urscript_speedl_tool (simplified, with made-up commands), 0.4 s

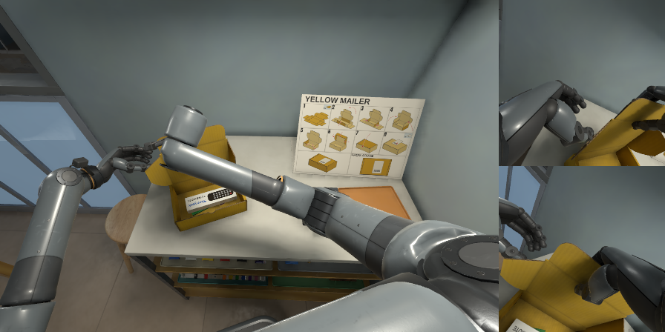R -191 479 475, -4 99 11, -34 -11 94, 0, tips 16 38 123, 24 52 123, 6 52 124, -13 52 121. L -317 509 451, 85 43 29, 35 -5 -94, 41, tips 17 -20 124, 26 -77 125, 6 -77 125, -15 -77 121. Base. Head -17 50. Camera 693, 0 77 64, 100 0 0

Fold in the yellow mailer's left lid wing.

right: speedl(in_tool([0.000, 0.000, 0.000, 0.00, 0.00, 0.00]), a=5)
right: rq_move(255)
right: set_thumb([0.000, 0.000, 0.000])
right: set_index([0.000, 0.000, 0.000])
right: set_middle([0.000, 0.000, 0.000])
right: set_ring([0.000, 0.000, 0.000])
left: speedl(in_tool([0.034, 0.068, 0.073, 0.00, 0.29, 0.00]), a=5)
left: rq_move(132)
left: set_thumb([-0.001, 0.005, -0.001])
left: set_index([0.000, 0.000, 0.000])
left: set_middle([0.000, 0.000, 0.000])
left: set_ring([0.000, 0.000, 0.000])
set_base([0.000, 0.000, 0.000])
set_head([0.00, 0.00])
